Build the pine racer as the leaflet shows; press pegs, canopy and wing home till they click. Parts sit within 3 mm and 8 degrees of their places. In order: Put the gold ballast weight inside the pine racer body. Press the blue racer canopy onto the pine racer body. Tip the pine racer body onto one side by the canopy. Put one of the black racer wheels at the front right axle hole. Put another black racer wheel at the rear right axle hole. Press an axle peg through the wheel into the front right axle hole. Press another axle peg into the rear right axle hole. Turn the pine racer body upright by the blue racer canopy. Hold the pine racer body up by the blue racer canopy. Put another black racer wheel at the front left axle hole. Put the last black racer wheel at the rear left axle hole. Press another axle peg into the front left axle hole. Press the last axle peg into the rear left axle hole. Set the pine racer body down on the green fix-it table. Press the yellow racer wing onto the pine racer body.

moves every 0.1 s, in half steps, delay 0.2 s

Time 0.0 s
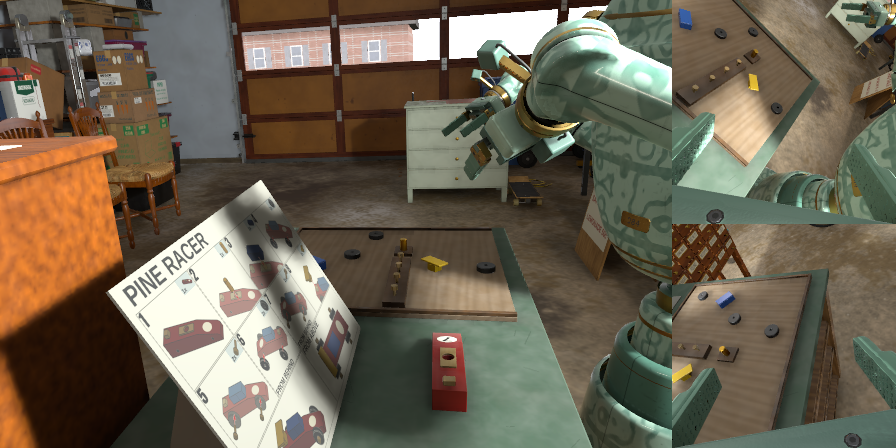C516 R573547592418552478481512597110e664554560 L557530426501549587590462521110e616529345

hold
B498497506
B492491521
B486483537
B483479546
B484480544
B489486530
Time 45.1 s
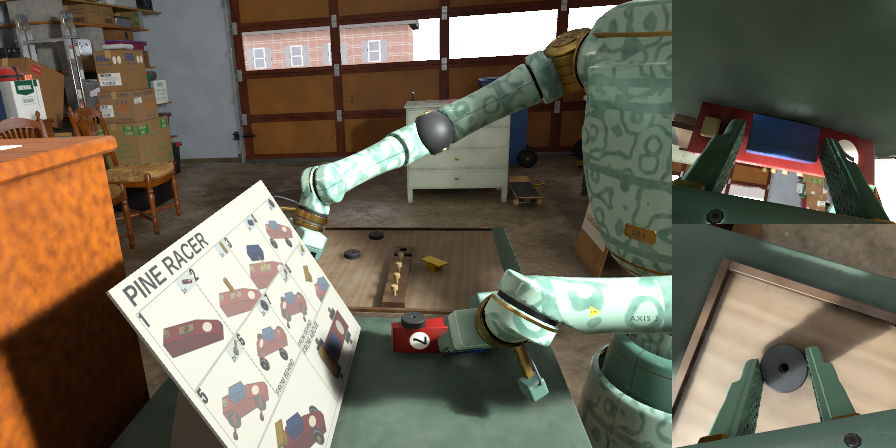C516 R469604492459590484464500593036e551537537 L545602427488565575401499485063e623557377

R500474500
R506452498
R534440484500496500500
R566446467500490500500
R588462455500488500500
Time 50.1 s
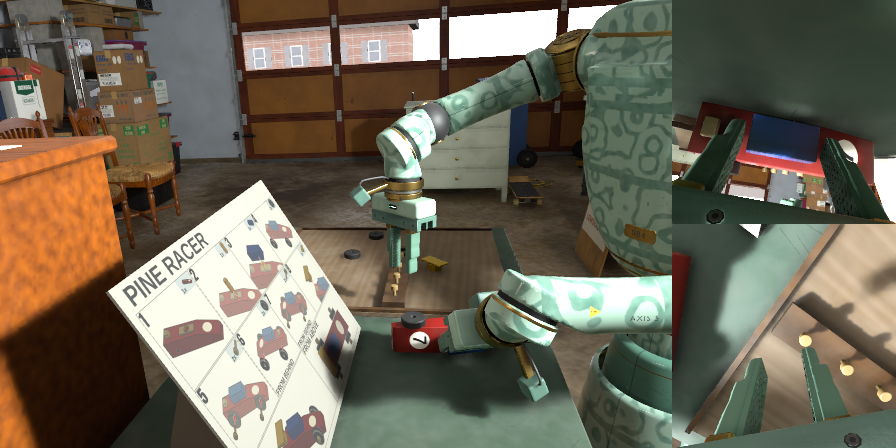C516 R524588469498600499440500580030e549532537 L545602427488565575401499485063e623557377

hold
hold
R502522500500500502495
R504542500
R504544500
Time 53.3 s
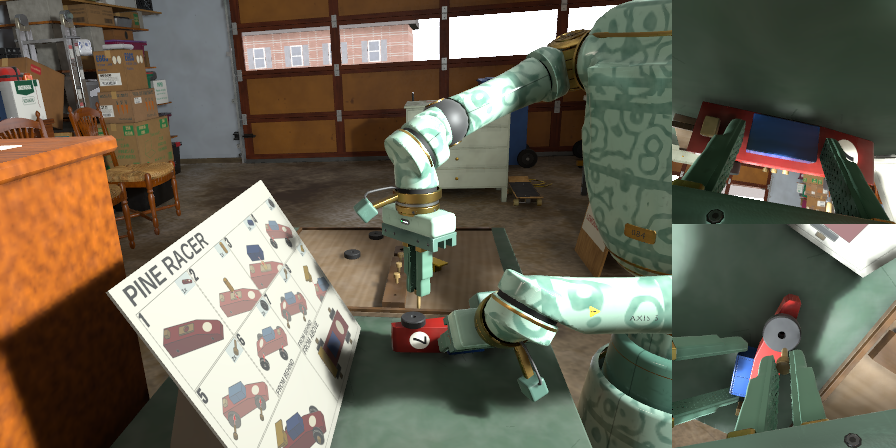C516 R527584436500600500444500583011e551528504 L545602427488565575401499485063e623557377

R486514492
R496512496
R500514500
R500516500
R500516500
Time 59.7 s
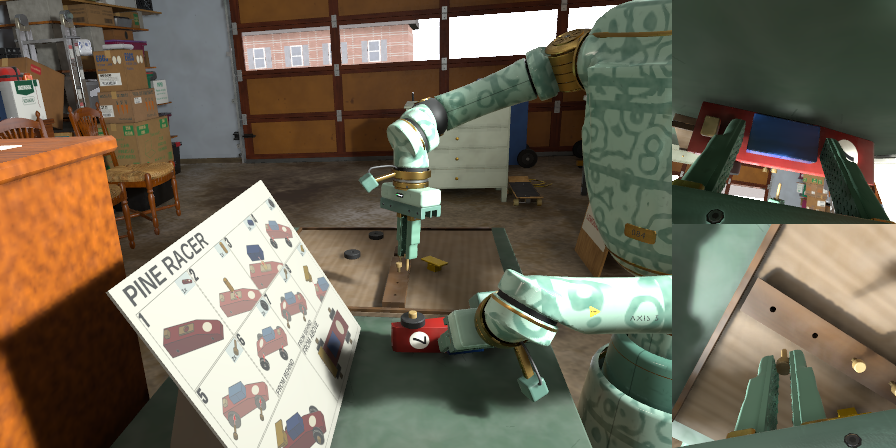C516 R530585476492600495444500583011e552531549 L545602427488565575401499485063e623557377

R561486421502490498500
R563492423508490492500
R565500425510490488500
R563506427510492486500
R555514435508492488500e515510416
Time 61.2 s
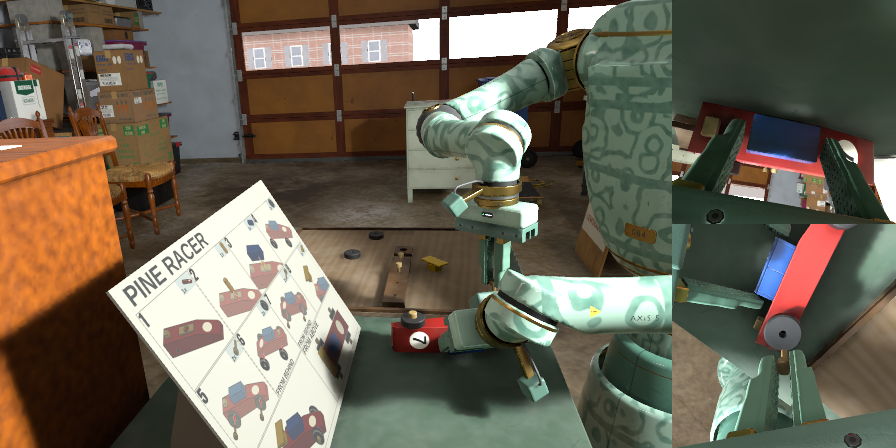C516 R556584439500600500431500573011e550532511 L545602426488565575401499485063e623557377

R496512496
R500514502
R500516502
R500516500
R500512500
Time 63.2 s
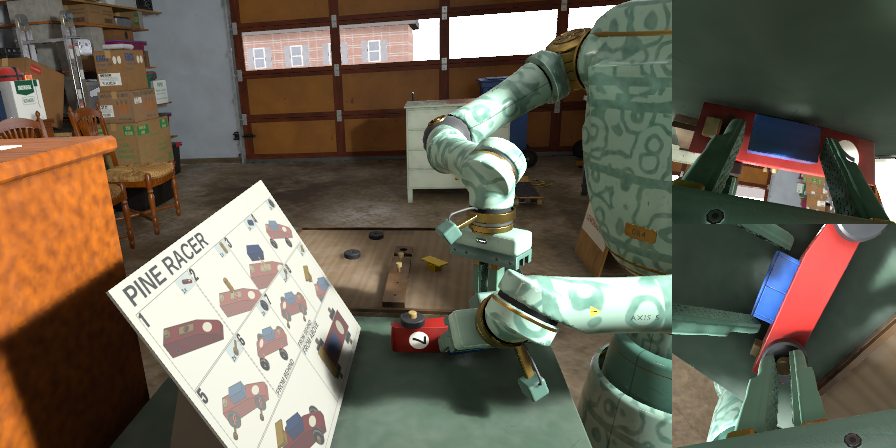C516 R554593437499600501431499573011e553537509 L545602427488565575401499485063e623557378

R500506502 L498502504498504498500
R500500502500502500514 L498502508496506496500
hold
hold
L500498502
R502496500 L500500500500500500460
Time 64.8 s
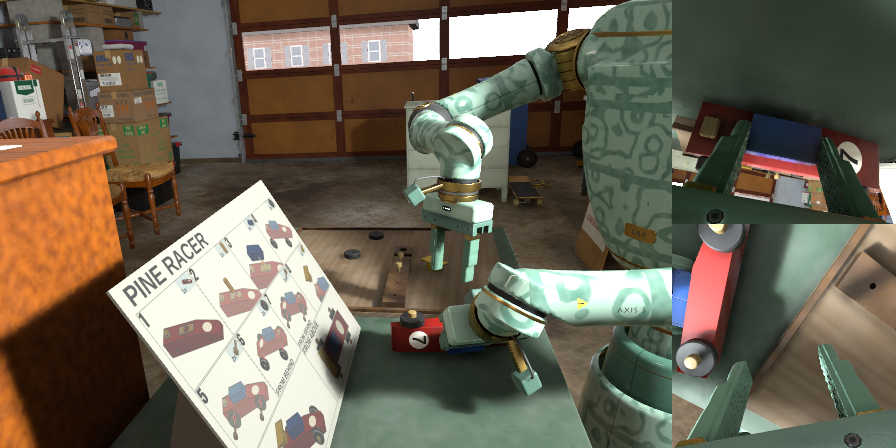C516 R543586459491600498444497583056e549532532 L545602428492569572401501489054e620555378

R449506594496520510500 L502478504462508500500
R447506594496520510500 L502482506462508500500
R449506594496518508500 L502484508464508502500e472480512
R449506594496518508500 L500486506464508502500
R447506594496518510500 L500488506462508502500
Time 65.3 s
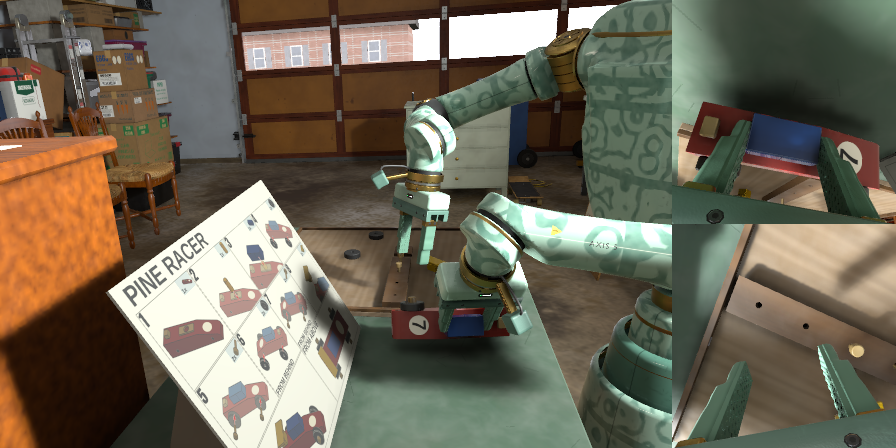C516 R530587484483598496459497591056e554532556 L545596429495588548400497495054e615548376

R447508594496518510500 L502490508462508500500
R449508594496518510500 L502490508462508500500
R449508594496518510500 L502492508462508502500
R449510594496518510500 L502494508462508502500
R451516592496518508500 L502496508462508500500
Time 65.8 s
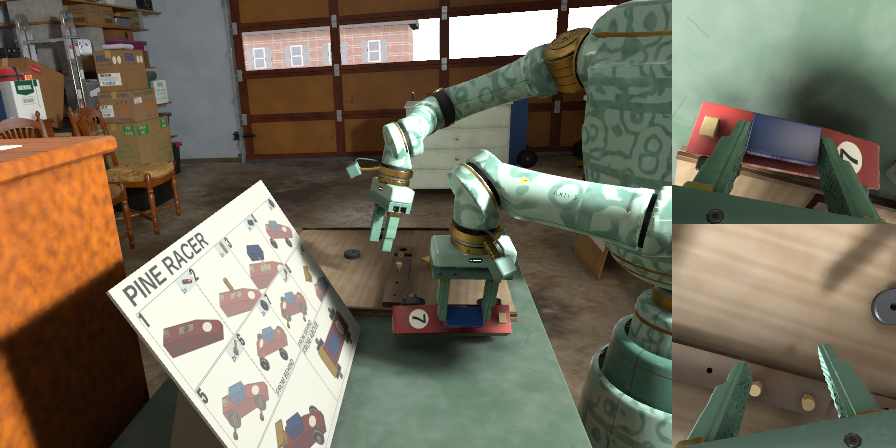C516 R516590509474597496474498597056e564527574 L545593430496599516400495504054e607542381

R455520582496516508500 L500496508462506500500
R463520568496514508500 L500498508462508502500
R480512540 L502500506464508502500
L502502506464508500500
L502506508464506500500
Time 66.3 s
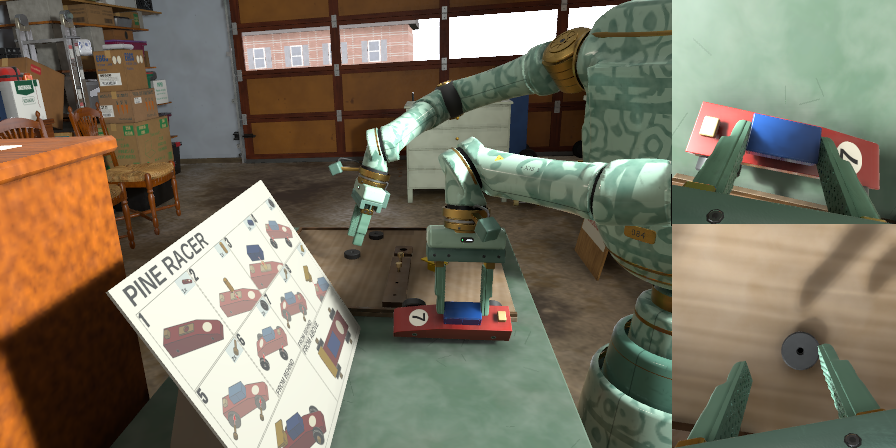C516 R505594531467594497489500599056e571524583 L545592432494598481401496513054e599536391

L502510510464506502500
L502512508472506502500
L502514504482504502515
L502510500492502500500
hold
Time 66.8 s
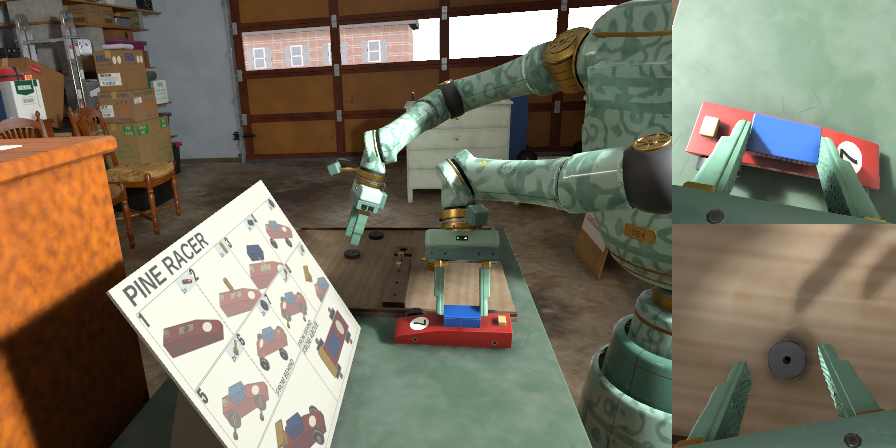C516 R504595533466594497490500600056e572524584 L545595434490587452402500519054e595534405

hold
hold
hold
L500500500502500500500
L500498502514500498500
L500496502528500496500
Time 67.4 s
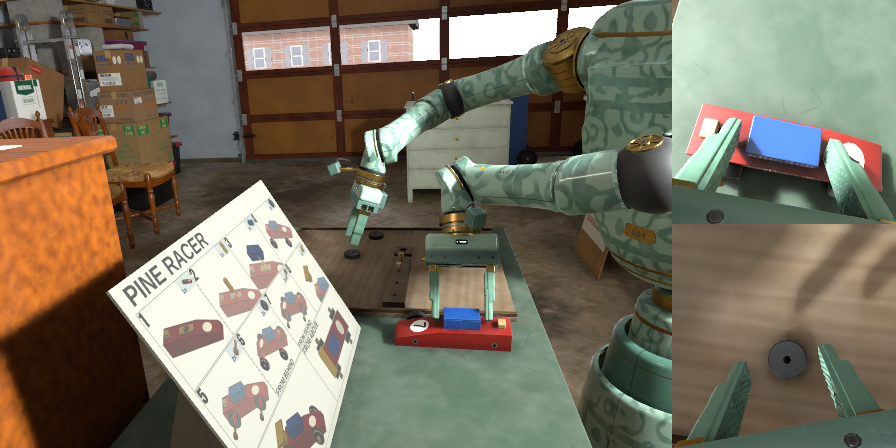C516 R504595533466594497490500600056e572524584 L545596434490586449402500520069e595535407

L500496498536500494500
L502496498538500492500
L502496500538500492500
L500496502538500494500
L500496502538500494500
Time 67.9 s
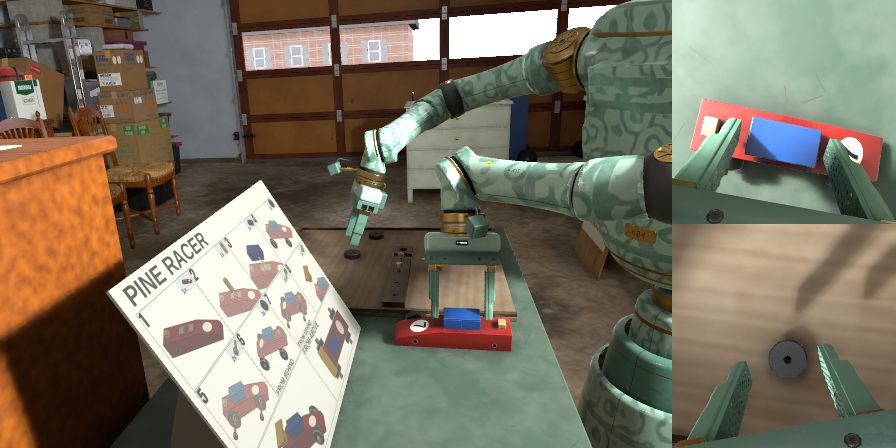C516 R504595533466594497490500600056e572524584 L545595434495596474402500520069e597536398

L500498500538500492500
L500498500540500492500
L500498500540500494500
L502500500538500494500
L502500500538500492500
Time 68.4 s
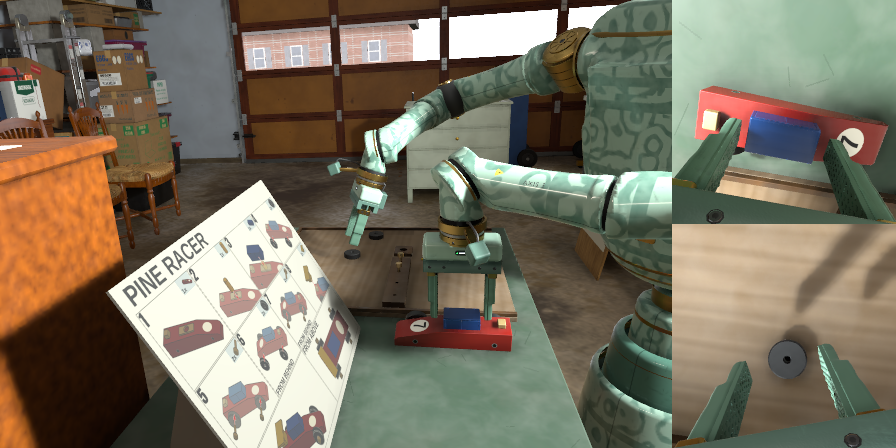C516 R504595533466594497490500600056e572524584 L545595435502600508402500521069e602540389

L500500502538500492500
L500500500538498494500
L500502500538498494500
L502502500538500494500
L500500502536500494500
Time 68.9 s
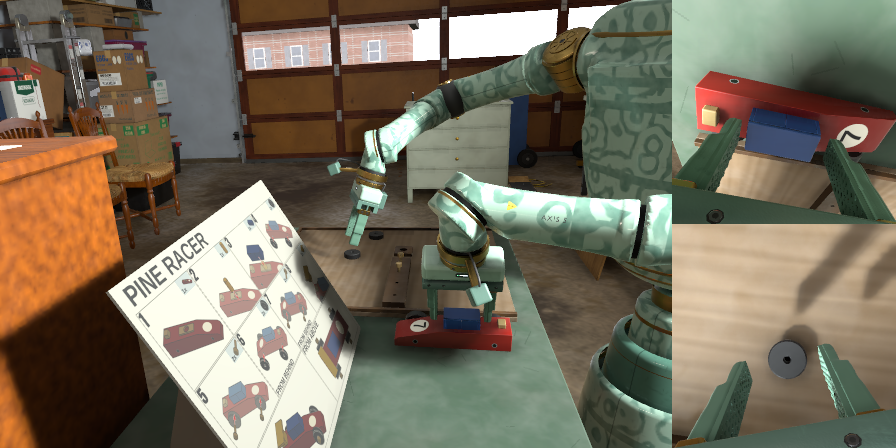C516 R504595533466594497490500600056e572524584 L545595435509591542402500520069e607544384

L500500500530500494500
L500500500518500496500
hold
hold
hold
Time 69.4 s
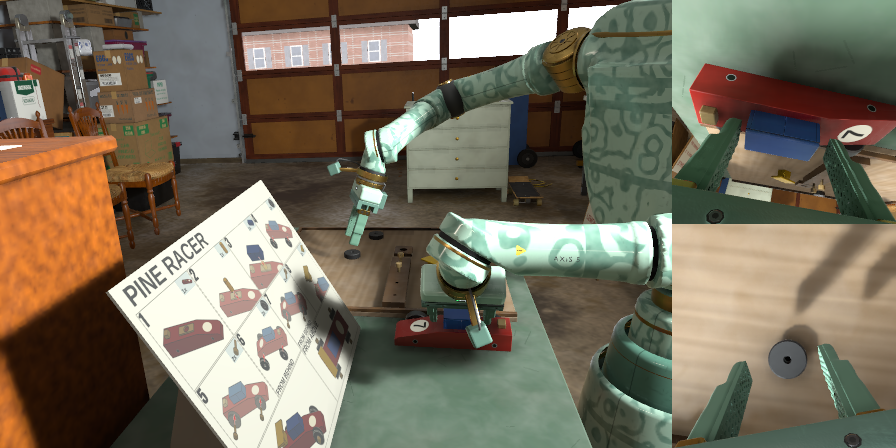C516 R504595533466594497490500600056e572524584 L545596435513577563402500520069e608547386

R498520500500502500492 L504502500500498500500
R498540500 L506506500
R498544500
R500532502
R502518500
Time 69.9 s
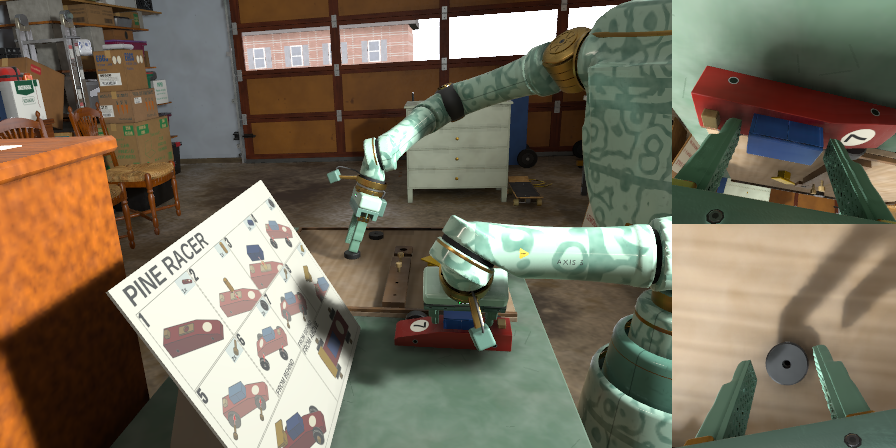C516 R504600533466594497491500600048e571526583 L545597435513577563402501519069e609548385

hold
hold
R500498500500500500460 L502498502500500500460
R500498502500500500460 L502498502500500500460
R500498500500500500460 L502500500500500500460
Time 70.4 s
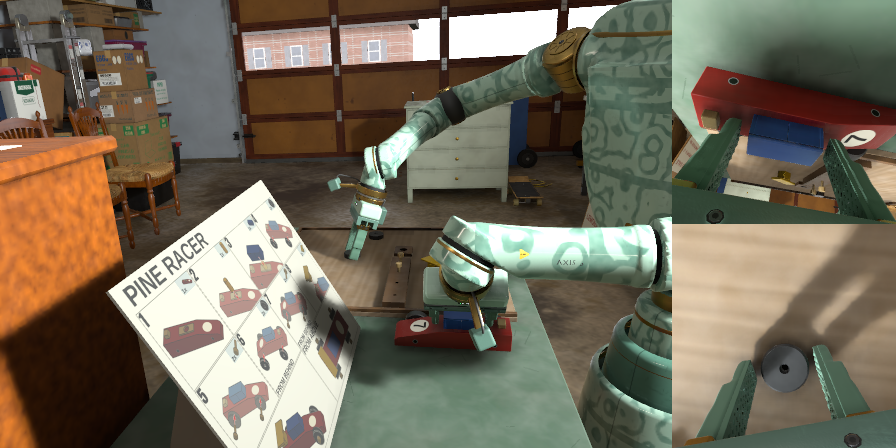C516 R504603533466594497491500600048e571528582 L545597435513577563402500519069e609548385

R502498500500500500490 L500500500500500500490
R502498500500500500490 L500500500500500500490
R500500500500500500490 L500500500500500500490
R500500500
hold
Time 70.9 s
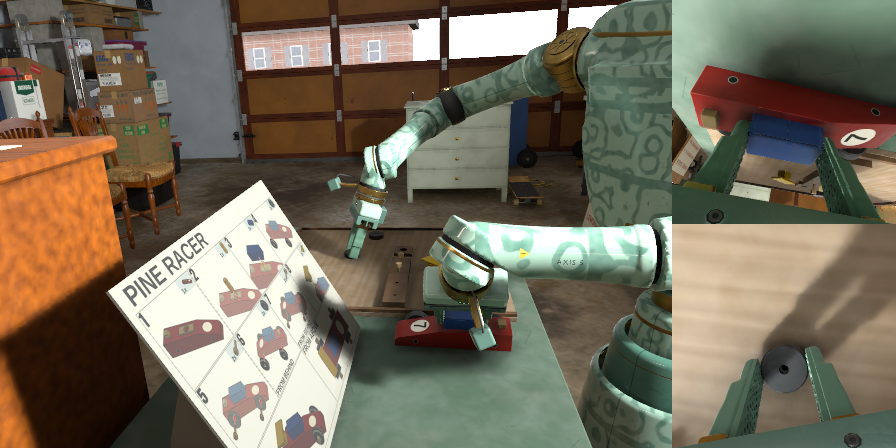C516 R504603533466594497491500600036e571527582 L546597435513577563402501519054e609548385

hold
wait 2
R500476500 L494464492508492500500
R502452498 L488426484518482500500
R514440480500494500500 L484404478524478500500
R526446458500488500500 L486410478526472494500
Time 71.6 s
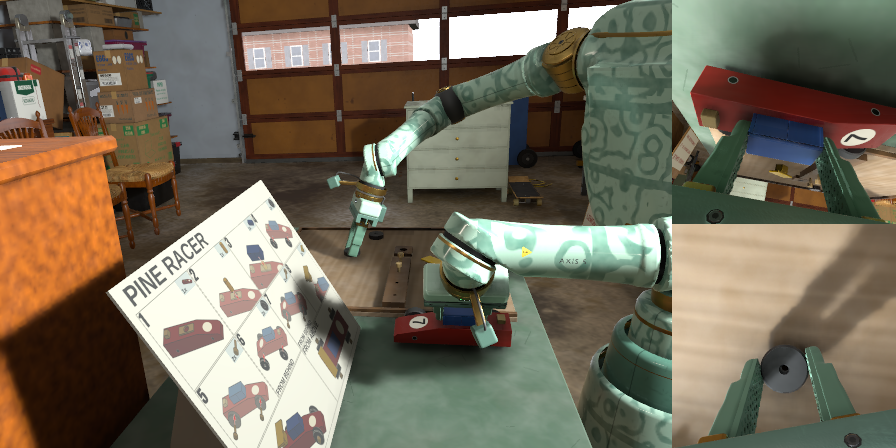C516 R503600533466594497491500600036e571527582 L544592434510575566401500515054e609548384

R535462444500486500500 L488440486516456468500
R541474434500486500500 L496476494507442438500
R543482432500486500500 L500496500503434422500
R543482432500486500500 L500498500503432418500
R543482430500486498500 L500498500503432418500
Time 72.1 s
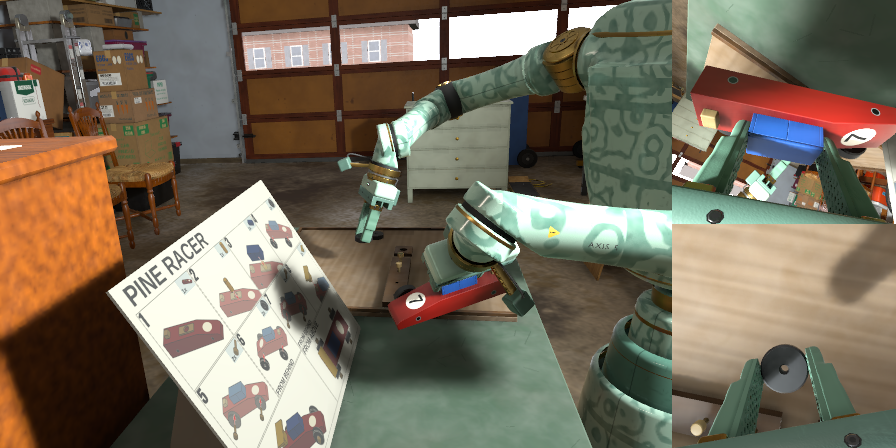C516 R511590520466594494481500598036e570524582 L542578431501565576407529477054e612544375

R545482430500486498500 L502498500503432418500
R543484430500486500500 L502498500503432418500
R543484430500486500500e474510464 L500498498503432418500
R545486430500486500500 L500498498501432418500
R545486430500486500500 L502498500501432416500
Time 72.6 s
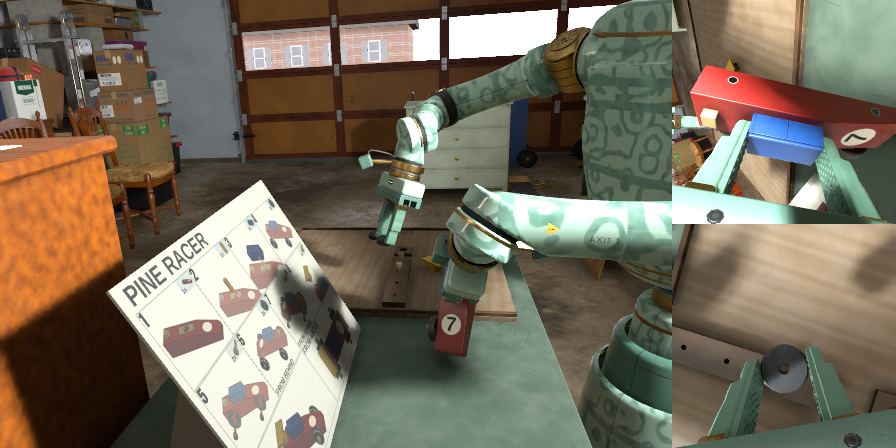C516 R521586501468594489468500595036e565528576 L542578431501564577479575437054e612539372

R545488430500486500500 L502496502503432416500
R545490430500484500500 L500498500503430418500
R545492430500486500500 L500498498501432418500
R545492430498486500500 L502496500501432418500
R545494430498486500500 L502496500503432418500
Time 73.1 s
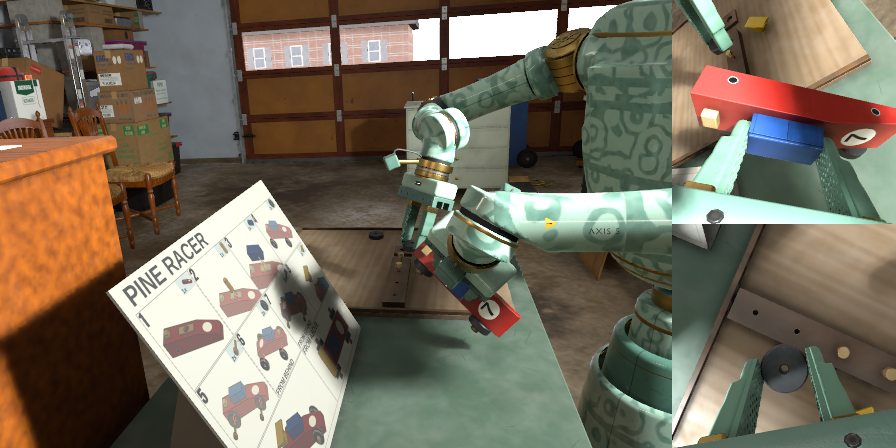C516 R532583483469594486456499590036e558532564 L542578431501564576569555453054e610534369

R545494430500486500500 L500504498505434422500
R545496430500486498500 L492534490512452450500
R545498428500486498500 L486566482518468482500e518562520
R545498428500486500500 L484580478522478498500e522584532
R545498430498486500500 L486576480520480502500e518576540
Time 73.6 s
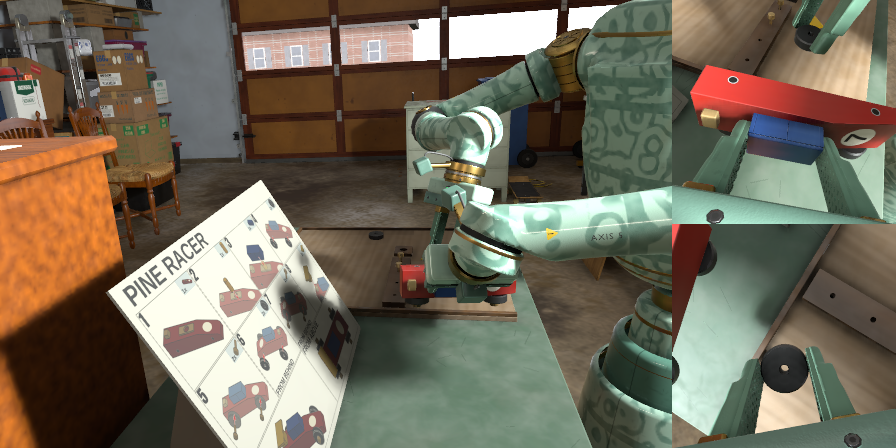C516 R543582464472594482445500584036e553535547 L541583429498561579600501501054e610531368

R543506432498486500500 L490560488514486502500e508550534
R543510434500486500500 L496542494508492502500e502526526
R539514442500488500500 L500520498e500512512
R530514454498490500500
R518510474
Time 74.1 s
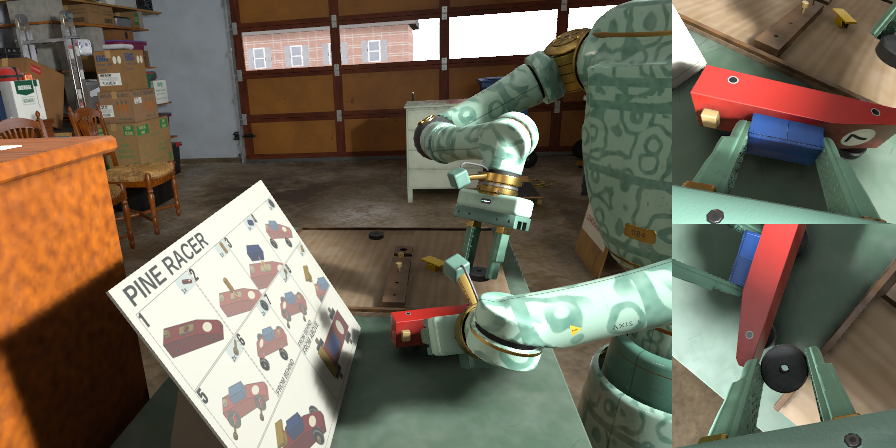C516 R554583446474594479435499576036e552539529 L538598426488549586599500514054e613546376

hold
hold
hold
hold
hold
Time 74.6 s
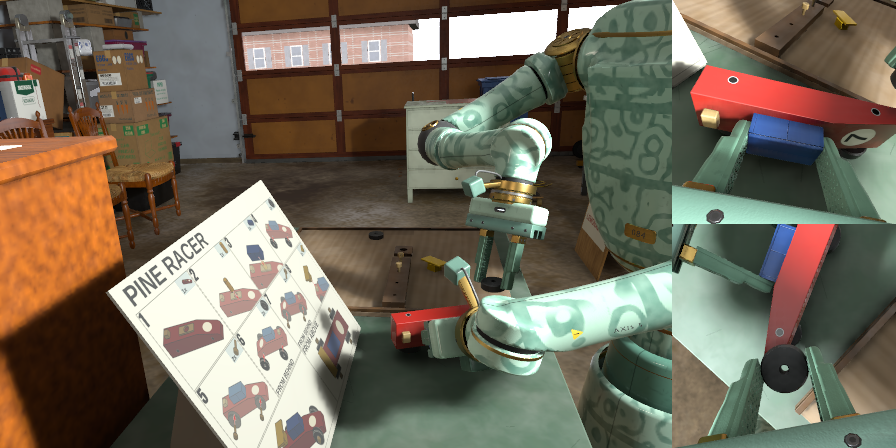C516 R557585441475594477433500574036e553541523 L538598426488549586599499515054e613546377

hold
R498498502
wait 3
R482514478506500502500
R466526460510500502500
R472524468
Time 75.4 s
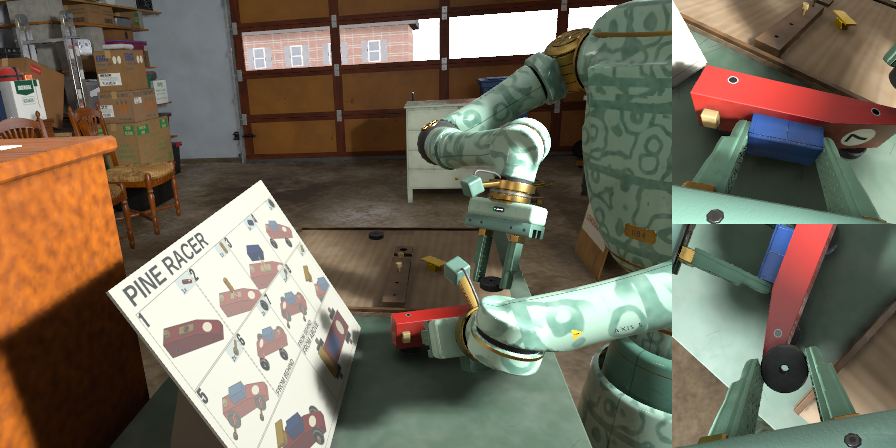C516 R556585441475594477433500574036e553541523 L538598426488549586599499515054e613546377

R490516488
R500510500
R502508502500500500510
R500506500
hold
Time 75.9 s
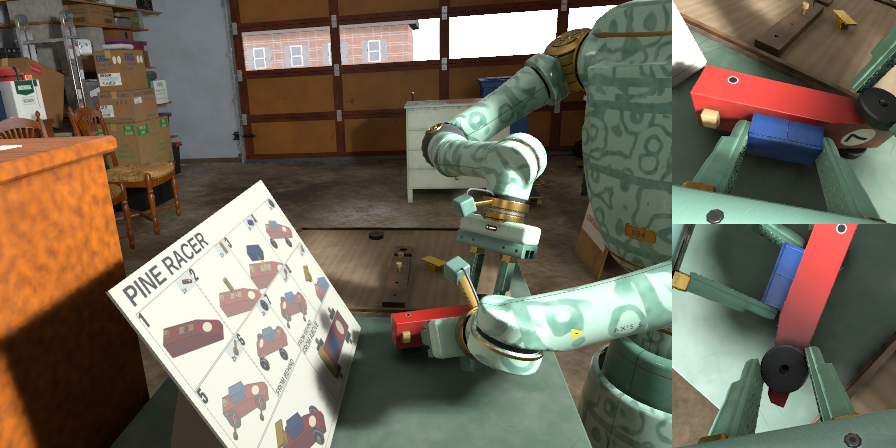C516 R551590436474595481433496574039e554542517 L538598426488549586599499515054e613546377

hold
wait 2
R500476502
R500454508500502500510
R490452542500510500500
R477464580500518500500
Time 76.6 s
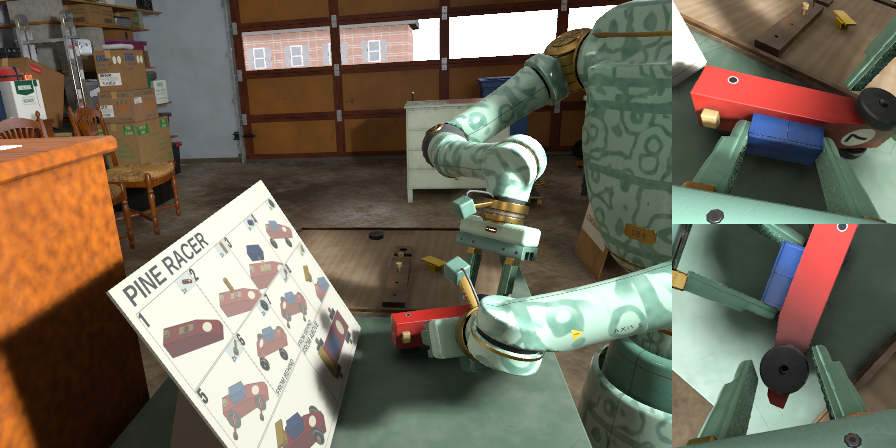C516 R551589436475595481433496574046e554541517 L538598426488549586599499515054e613547377

R471482606500524500500
R469496614500524500500e499494604
R469504618500524500500e509496610
R469504616500524500500e517490610
R469504616500526500500
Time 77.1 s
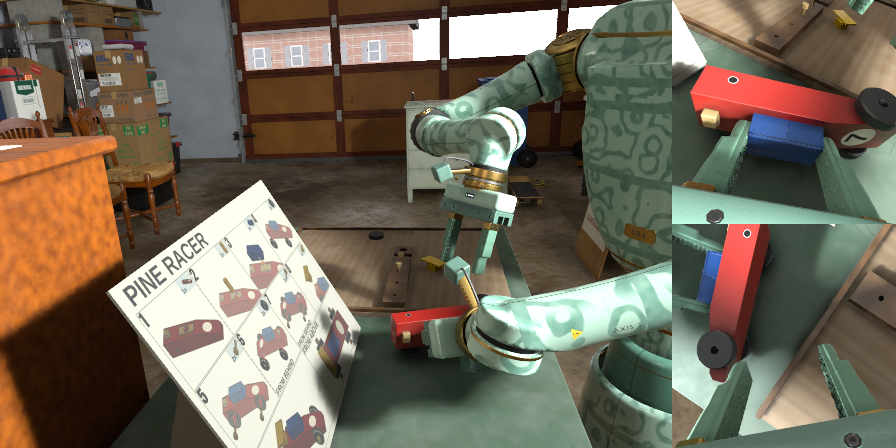C516 R546582456471595485445497583056e551536535 L538598426488549586599499514054e613547377

R469506616500526500500
R469506616500524500500
R469508616500524500500
R469508614500524500500
R471510616500524500500
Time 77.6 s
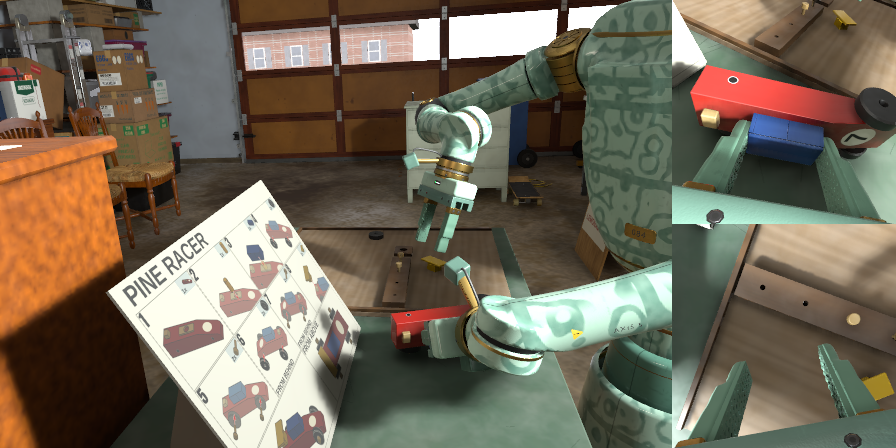C516 R539583486468594490465498594056e558531564 L538598426488549586599499515054e613546377

R471510614500524500500
R471512614500524500500
R469514614500524500500
R469514614500524500500
R469514612500524500500
